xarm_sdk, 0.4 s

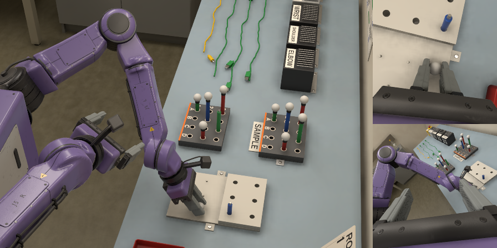R 370 68 411, 20 88 -44, 85 -38 -37, 94. L 521 215 29, 47 1 -88, 1 -100 0, 23. Camera 656 -788 1264, -12 72 -68, 99 16 0
right.set_servo_cartesian([370.0, 68.0, 411.2, -140.1, -55.1, 31.5])
right.set_gripper_position(850)
left.set_servo_cartesian([520.6, 215.2, 29.1, -179.9, -28.3, 0.8])
left.set_gripper_position(210)

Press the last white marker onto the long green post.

right.set_servo_cartesian([370.0, 68.3, 411.3, -140.2, -55.1, 31.5])
left.set_servo_cartesian([520.4, 217.6, 57.8, -179.9, -28.3, 1.8])
left.set_gripper_position(2)
